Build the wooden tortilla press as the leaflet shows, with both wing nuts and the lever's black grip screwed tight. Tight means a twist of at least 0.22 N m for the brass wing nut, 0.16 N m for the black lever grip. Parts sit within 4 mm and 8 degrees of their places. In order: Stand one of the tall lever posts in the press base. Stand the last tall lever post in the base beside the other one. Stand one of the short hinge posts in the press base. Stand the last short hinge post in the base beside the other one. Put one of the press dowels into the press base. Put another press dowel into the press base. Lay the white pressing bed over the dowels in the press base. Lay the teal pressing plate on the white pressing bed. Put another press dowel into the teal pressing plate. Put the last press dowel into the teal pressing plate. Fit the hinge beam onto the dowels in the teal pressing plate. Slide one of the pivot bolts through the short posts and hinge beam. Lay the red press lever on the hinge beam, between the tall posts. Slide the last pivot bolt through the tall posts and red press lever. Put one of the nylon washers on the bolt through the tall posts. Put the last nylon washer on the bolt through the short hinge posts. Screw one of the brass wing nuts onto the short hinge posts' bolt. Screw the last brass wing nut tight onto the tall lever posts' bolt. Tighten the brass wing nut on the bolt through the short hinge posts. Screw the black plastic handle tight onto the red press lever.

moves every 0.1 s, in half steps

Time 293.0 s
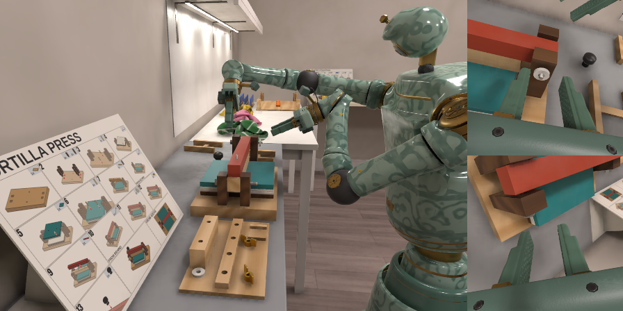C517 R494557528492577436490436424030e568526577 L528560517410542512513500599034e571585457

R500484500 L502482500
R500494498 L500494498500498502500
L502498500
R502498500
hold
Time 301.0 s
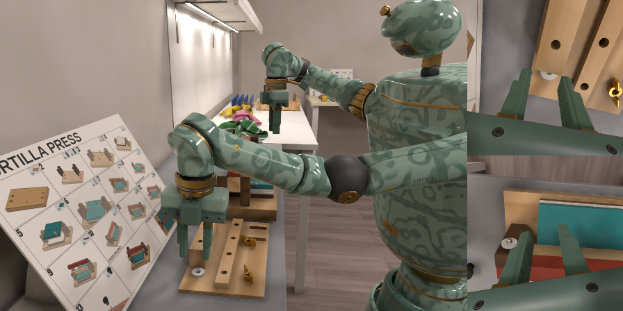C517 R530559506500600500518500402030e559515571 L481590385496600502599504488031e550558401

R500502500 L506480497498500496500
L510486497497500494500
L512502499495500493500
L508506497
hold
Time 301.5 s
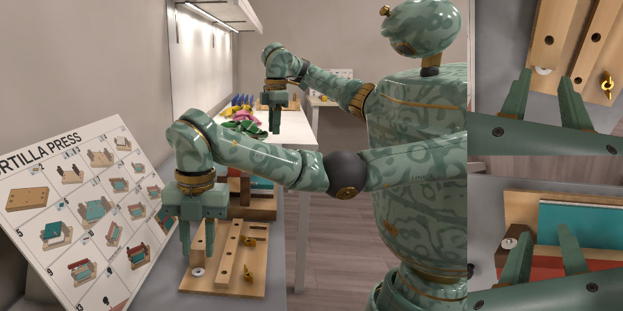C517 R530559506500600500518500402030e559515571 L483588384500600499599500488031e550555402

hold
hold
L500514500
L500530500502502500500
L500542498
L500544498
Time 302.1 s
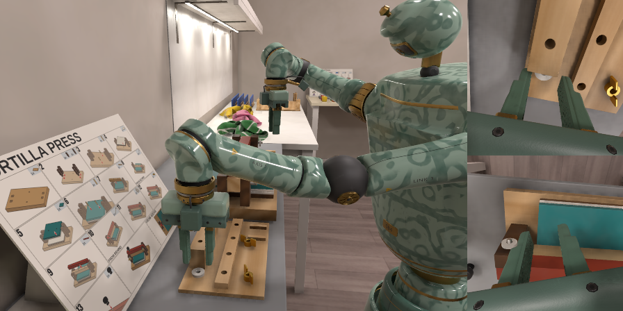C517 R530559506500600500518500402030e559515571 L482594384500600500599500487031e550558401

L500536500
L500522500
L502508500
L502502500
hold
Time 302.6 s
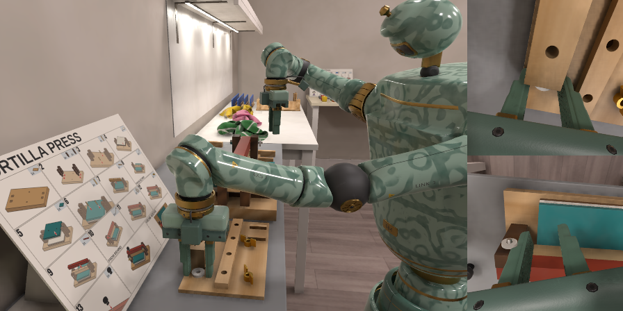C517 R530559506500600500518500402030e559515571 L482599384500600500599500487031e551561400

hold
L502500500502500500469
hold
hold
hold
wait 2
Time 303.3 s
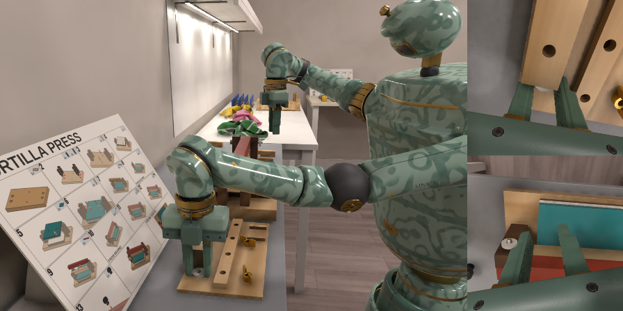C517 R530559506500600500518500402030e559515571 L482599384500600500599500487023e551561400

L500484500
L500464500
L500436500
L502416500
L502418500
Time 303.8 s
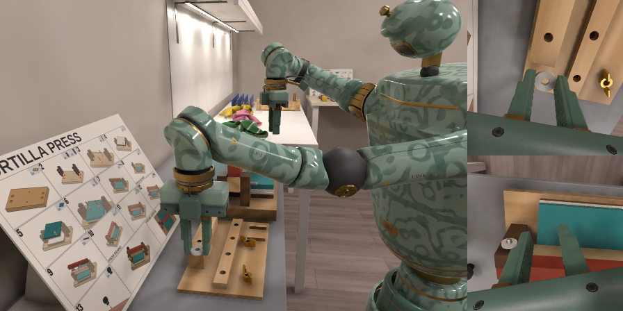C517 R530559506500600500518500402030e559515571 L482585384500600501599500487023e549554401

L502432500498500500500
L500460500
hold
hold
L502500500
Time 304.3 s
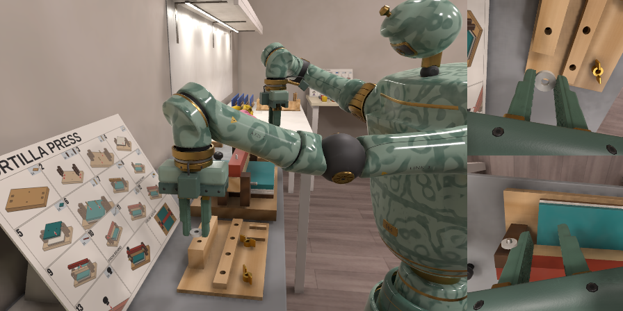C517 R530559506500600500518500402030e559515571 L482578384500600500599500487023e548547402

hold
B499500500
B491503499
B477507499
B463512500
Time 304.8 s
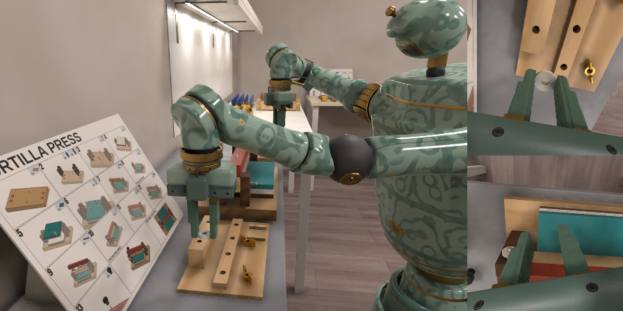C517 R536560505501600500518500402030e564515570 L488578383501600500599499487023e553548402

B455515499
B456515498
B463511500
B476507500
hold
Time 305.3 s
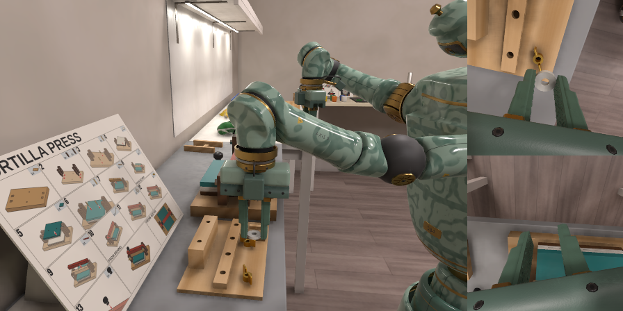C517 R556559503500600500518500402030e585515568 L508577381499600500599501487023e573548400

hold
hold
hold
hold
hold
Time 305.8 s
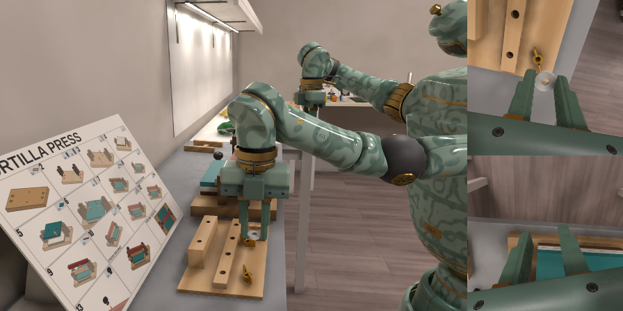C517 R556559503500600500518500402030e585515568 L508578381500600500599500487023e574548399

hold
R487498490498484500500 L498488496489510507500
R469498478494466503500 L497476492478522515500
R445498462492442503500 L493464489460536521500
R429500450491424505500 L491454489447546525500
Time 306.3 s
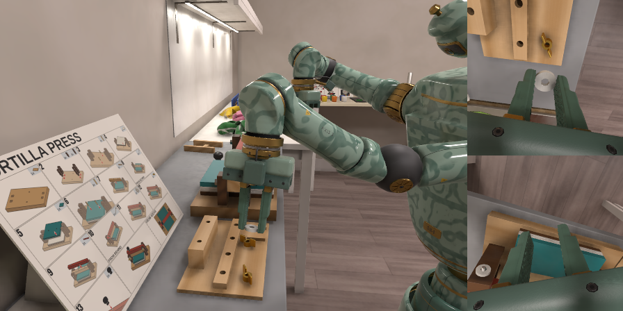C517 R547559497500600495547496412030e581514564 L506572380486597480594507467023e575553403

R420498443489416507500 L489448495440552523500
R418498444487414510500 L493446505436554518500
R418498442488412514500 L496446513433554510500e515554474
R416498442488412516500 L496448521430554505500e511546460
R416498442488414518500 L498454531430552501500e509536457
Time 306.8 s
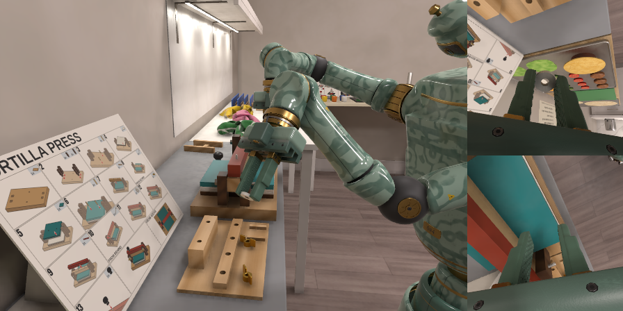C517 R524559482499599484596497472030e569512551 L504558383456569443567482428023e579568400

R416498442488414520500 L499458538427548497500
R417498444489414522500 L501464544427546493500
R418498444489416524500 L502468548426544489500
R418500442487416526500 L503474554426542485500e498498450
R420504443487416528500 L505480558424540485500
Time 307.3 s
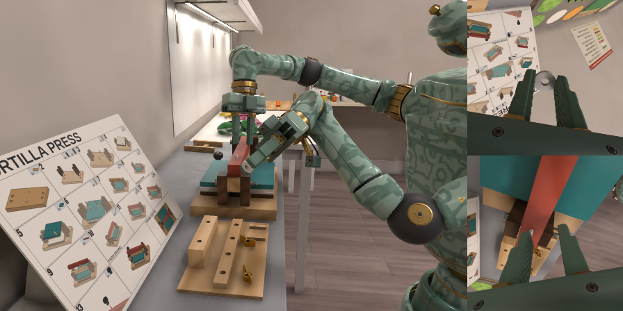C517 R502559468497596471587517547030e559514533 L505550396434530431532429438023e580572389

R427516449490416530500 L506488562423538483500
R432528454490418533500 L506494566423536479500
R441542461490420535500 L508502566423532479500e490470467
R451554466490424533500 L510508567421532480500e488464469
R467552476493438527500 L512516567421530478500e487462475
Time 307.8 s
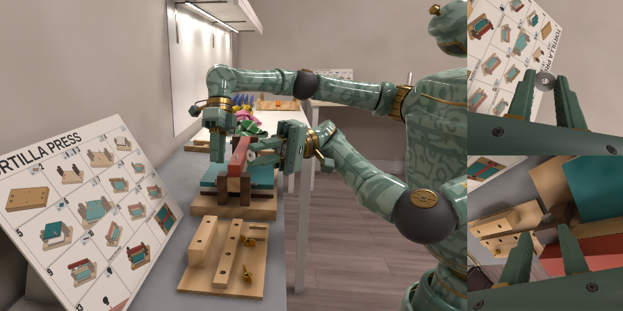C517 R487570457496592460527539588030e552523515 L507550415416499445504400496023e578566380

R480540484495458521500 L515524569421528478500e488458481
R491522493497478512500 L516532568419528480500e486456488
R498506498 L520536566421528480500e487454492
L522544562421526478500e488452497
L524552562419526478500e489448505
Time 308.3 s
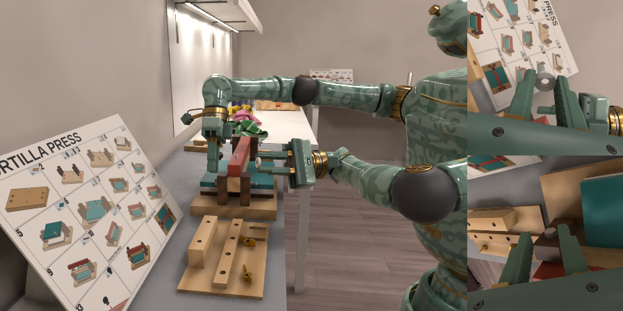C517 R485574456495591458511542590030e551527512 L512560432404486474493425565023e575555377

L529558559419526480500e489448511
L533564554421528480500e490446515
L536568548421528482500e491446521
L535568542425528483500e493448527
L530554535440522485500e495456529
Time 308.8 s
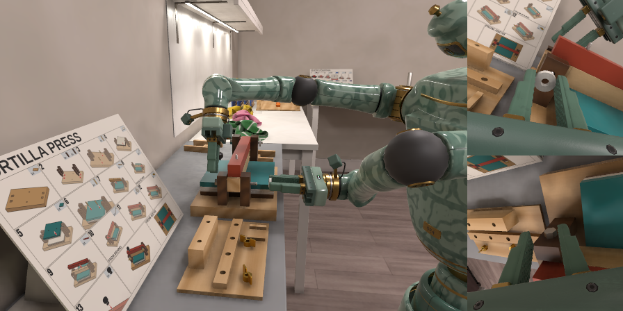C517 R485574456495591458511542590030e551527512 L520578446400495506507486599023e572541382

L523536523459516491500
L511518511479508495500
L504506503
hold
L502498502500500500500
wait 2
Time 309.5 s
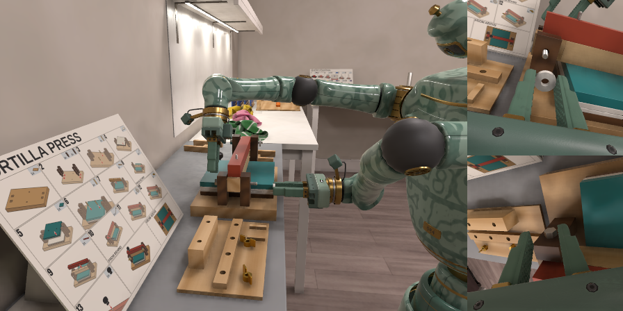C517 R485574456495591458511542590030e551527512 L522582448401500512512500599023e572537385

hold
R502498502
hold
R502498502
hold
hold
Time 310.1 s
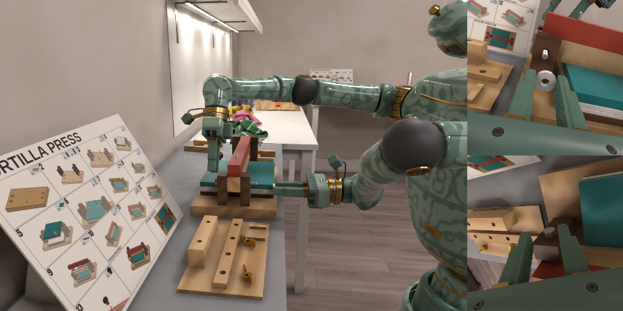C517 R485574456495591458511542590030e551527513 L522582448401500512512500599023e572537385

R502508498
R499520494502502502500
R499532490502504502500
R501536488502504500500
R503532488502502500500
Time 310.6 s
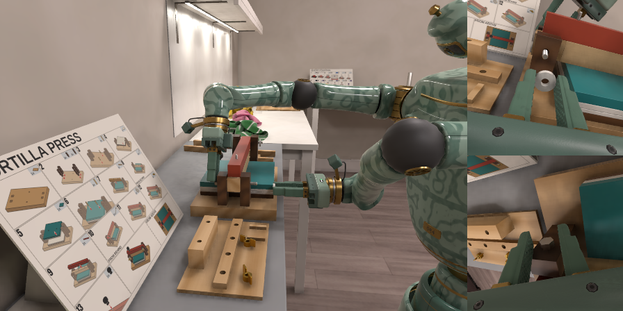C517 R485581454494591460513540591030e551530512 L522582448401500512512500599023e572537385

R503522490
R501510494
hold
hold
R502498502500500500470
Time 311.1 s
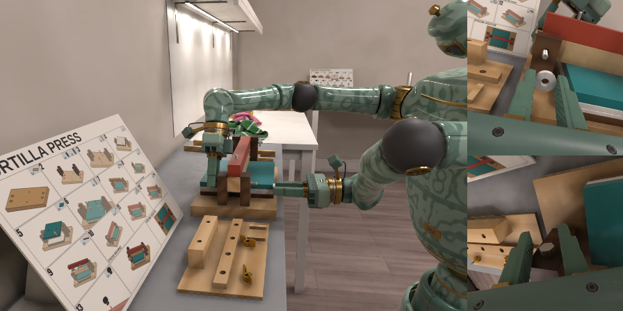C517 R485583453494592460513540591027e551532511 L522581448401500512512500599023e572537385

R502500502
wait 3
R502500500
hold
hold
R504500500
hold
hold
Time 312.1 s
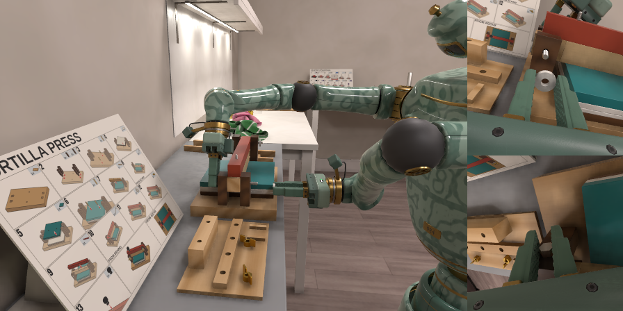C517 R485583453494592460513540591015e551532512 L522581448401500512512500599023e572537385

hold
L494496499
L484492500500500502500
L472488501
L464486502500502502500
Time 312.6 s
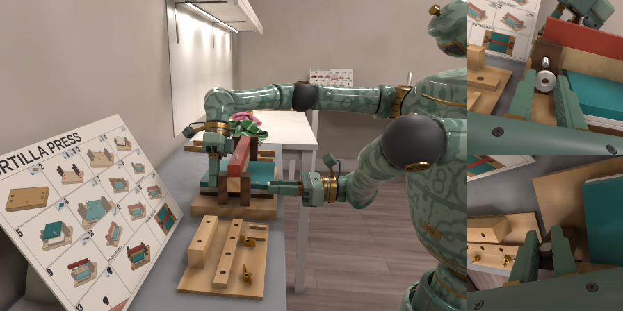C517 R485583453494592460513540591015e551532512 L518580448401499512512500599023e572536386

L464488502500502502500
L472490501
L482494502e500506498
L488496501e501514490
L492498501e500510496
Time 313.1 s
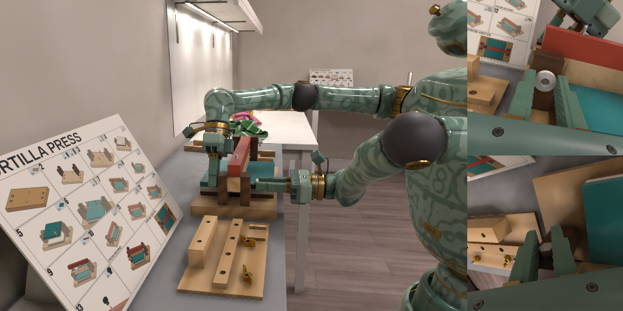C517 R485583453494592460513540591015e551531512 L512578449401499512512500599023e572535386

Le500502502
L500500500500500502500
hold
hold
hold
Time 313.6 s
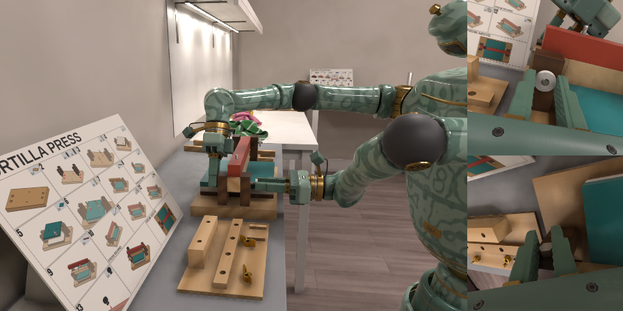C517 R485583453494592460513540591015e551531511 L511578449401498512512500599023e572536386

R500498500
hold
R502498500
hold
hold
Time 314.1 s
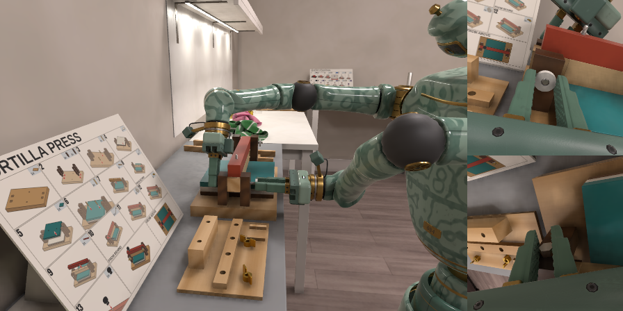C517 R485583453494592460513540591015e551531511 L511578449401498512512500599023e572536386

hold
R502500500500500500515
hold
hold
R500500500
hold
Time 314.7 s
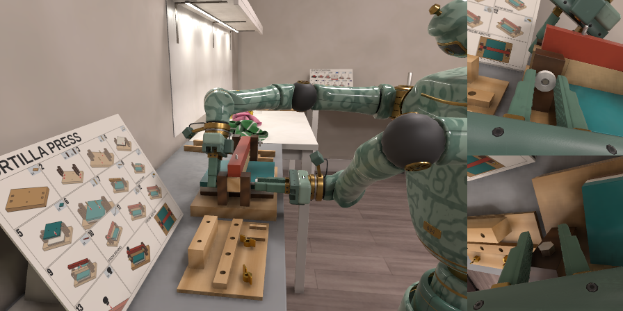C517 R485583453494592460513540591030e551531511 L511578449401498512512500599023e572536386

R502498500 L496498500
R502492502 L492498501
R499478508 L488498503
R498460516 L488498503500500500511
R498436518 L492498501
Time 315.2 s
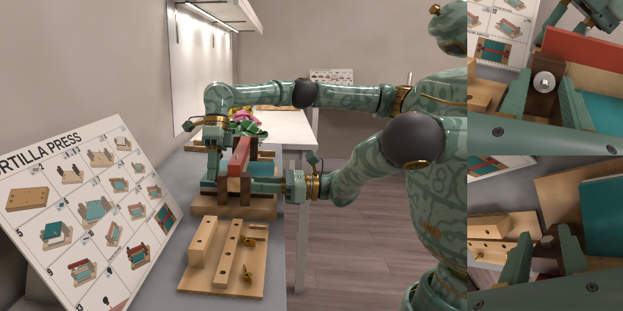C517 R485577455494592460513540591030e551529512 L508578449401498512512500599034e572535387

R498420516
R501428510 L506500499
R503446506 L512498499
R502472502 L530490496
R500488500 L550476494
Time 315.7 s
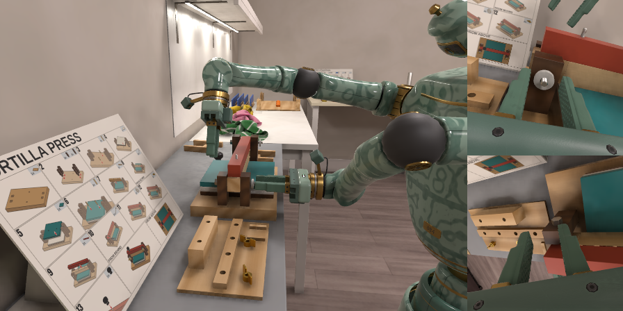C517 R484564457494592460513540591030e552521511 L513577449401498512512500599034e572535385

L556446497e503474473
L555420501e504456479
L549422504e504462481
L541446505
L525470503
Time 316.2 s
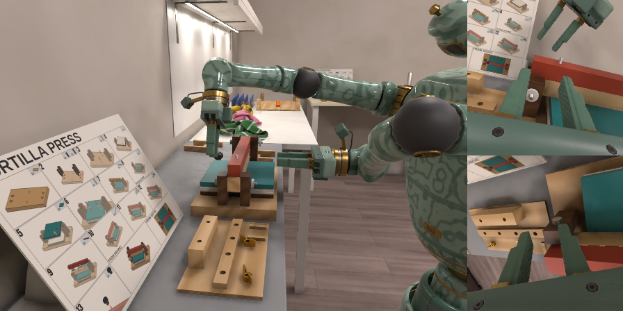C517 R484563457494592460513540591030e552521511 L524562449401498512512500599034e573528380

hold
hold
hold
B501500500
B504499500
B508497500
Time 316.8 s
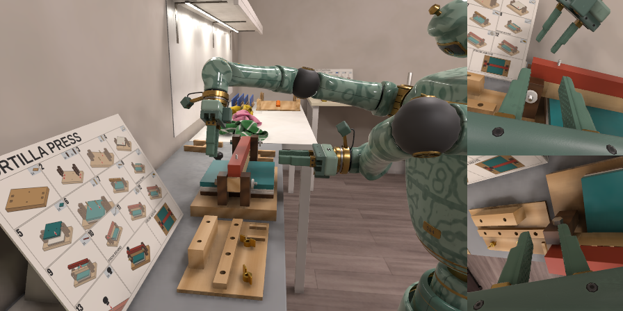C517 R484563457494592460513540591030e551521511 L525561449401498512512500599034e572528380

B512495501
L500500502 B515494501
B516494501
B517494501
B516494501
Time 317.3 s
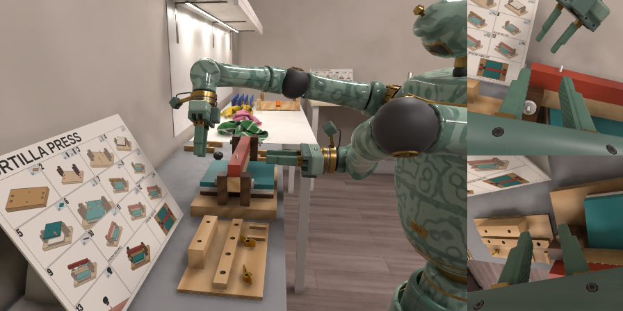C517 R476563458494592460513540591030e543521512 L517561450401498512512500599034e564528381

B513495501
B510497501
hold
hold
hold
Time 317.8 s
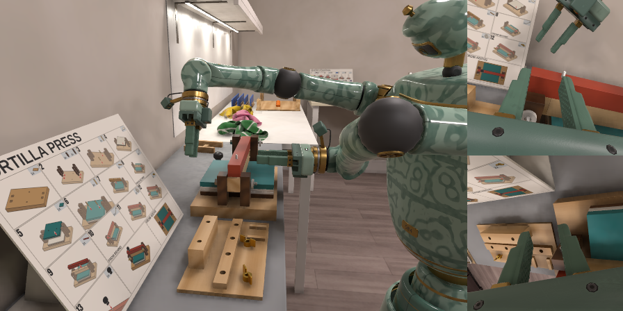C517 R471564458494592460512540591030e539521512 L512561451401498511511500599034e560528382

hold
hold
hold
L502498500
hold
hold
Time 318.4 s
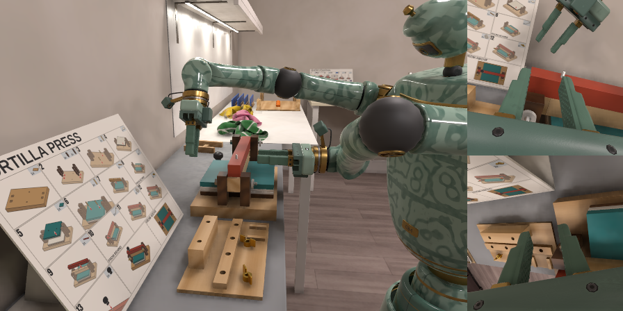C517 R471563458494592460512540591030e539521512 L513561451401498512512500599034e560528382

R512510501492500501500 L498506484511500489482
R526522501484500502500 L494512466525498475500
R545536503472500503500 L489520445541494459500
R557542501464498504500 L487530429554488447500e523490410
R553538502468498504500 L488534419559482440500e532490403
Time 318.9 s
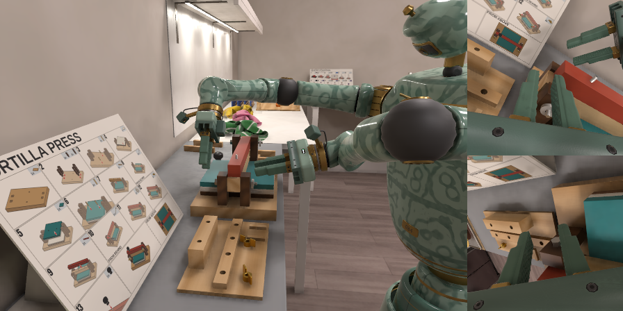C517 R481572458492581443511558581030e541530532 L510567438404527510500464593016e563527368

R536526502478500503500 L488532419557476439500e537492407
R520512500488500499500 L490530419555470439500e538498417
L490530419553464439500e538496429
L490530417549458440500e534492445
L492528416545452440500
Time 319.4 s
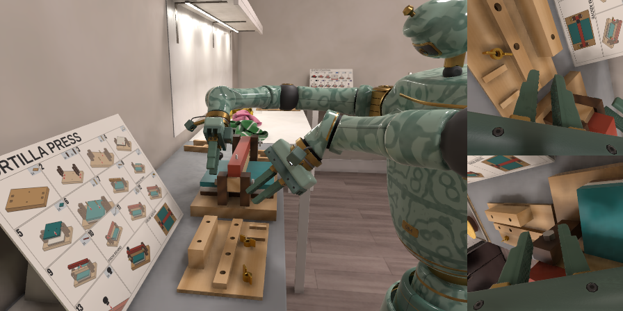C517 R484574458492577437510564576030e544535540 L507575416429570507446439559016e573526347

L494526418539446441500
R502500500 L496526418533442440500
R502500500 L496526418527440440500
L496524418521438443500
L496522418513434444500
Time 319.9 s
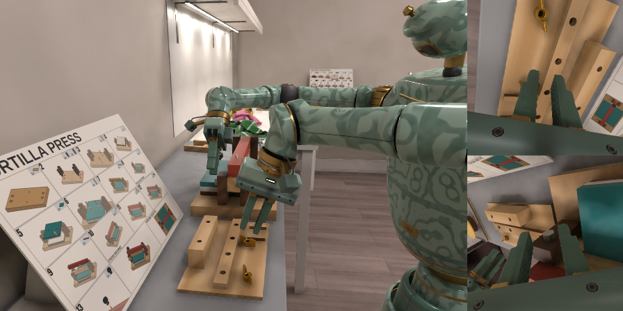C517 R484575458492577437510564576030e544536540 L505582393472596502404472501016e575524344

L499520424508436447500
L499514440503448457500
L499510458500464470500
L501504478498480486500
hold
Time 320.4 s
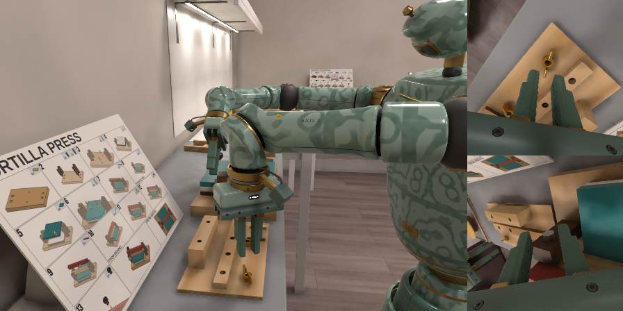C517 R484575458492577437510564576030e544535540 L505585381500600500406500466016e570524352

hold
hold
R503508494 L500512498500502500500
R504516485 L500526496500504498500
R504526479 L500538496500504500500
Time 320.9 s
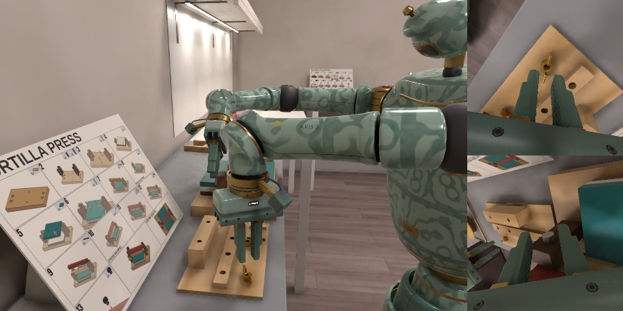C517 R485577456492577437510564576030e543536539 L505589381501600500405500468016e570526352

R503530475 L500542496500504500500
R503526477 L500532498
R504518483 L500520500
R503508494
hold
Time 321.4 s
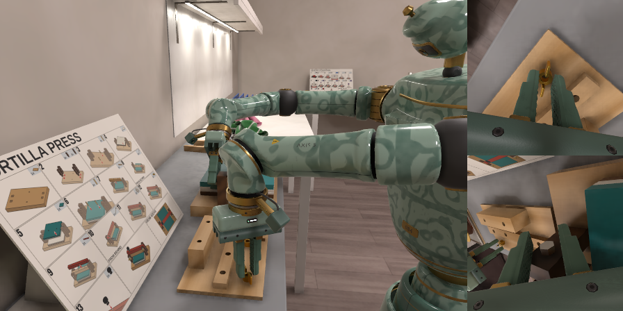C517 R485582452492577437510564576030e542539536 L504595380501600500405500469016e569530352

hold
R502498500500500502470
hold
R500500500
R500500500
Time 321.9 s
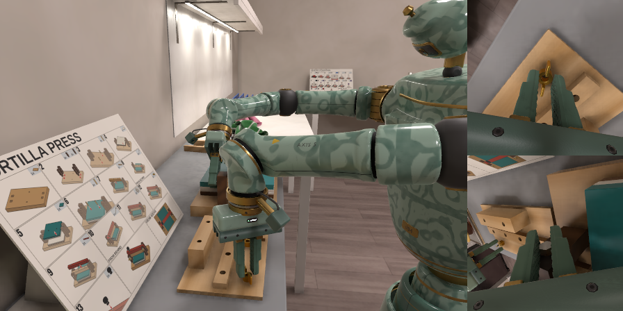C517 R485582452491577437510564576014e542539537 L504595380500600500405500469016e569530352

hold
hold
R502498500
hold
R504498500
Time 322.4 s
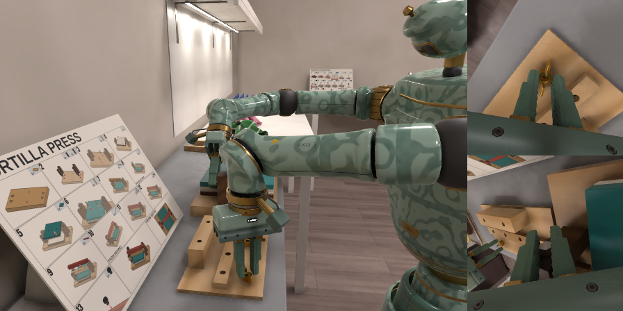C517 R485582452491577437510564576014e542539537 L504595380500600500405500469016e569530352

hold
hold
hold
L502500500500500500484
hold
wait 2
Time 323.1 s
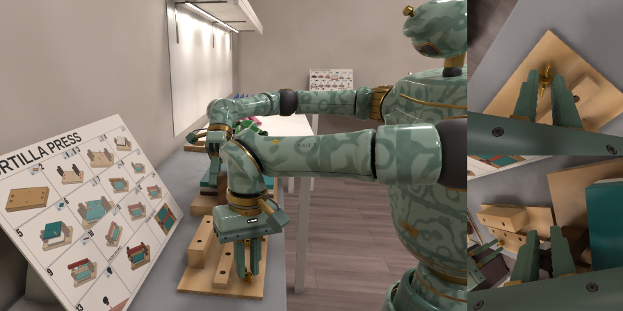C517 R485582452491577437510564576014e542539537 L505596380500600500405500469008e569530352

hold
hold
hold
hold
L500484500
L502468502500500502500
